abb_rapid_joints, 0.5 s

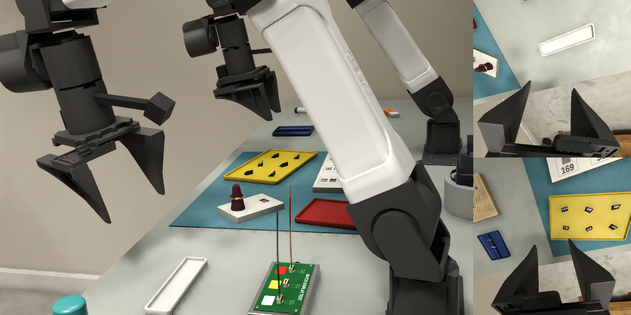R joints 12 32 72 86 92 10, 382 -232 93, -15 -7 -99, -3 100 -6, 58. L joints 4 27 78 79 82 -22, 391 270 90, -9 -13 -99, 42 89 -15, 75. Camera 36 765 298, 39 -88 -27, -92 -38 -8
T_ROB_R: MoveAbsJ [11.5,31.9,71.9,85.7,92.0,10.3], vmax, fine, tool0;
T_ROB_R: g_MoveTo 58.0;
T_ROB_L: MoveAbsJ [4.0,27.2,78.2,79.2,82.3,-21.7], vmax, fine, tool0;
T_ROB_L: g_MoveTo 75.0;

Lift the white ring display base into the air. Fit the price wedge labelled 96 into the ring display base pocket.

T_ROB_R: MoveAbsJ [19.9,35.5,71.3,85.9,90.6,18.1], vmax, fine, tool0;
T_ROB_R: g_MoveTo 48.8;
T_ROB_L: MoveAbsJ [7.3,26.3,81.2,78.3,77.1,-38.3], vmax, fine, tool0;
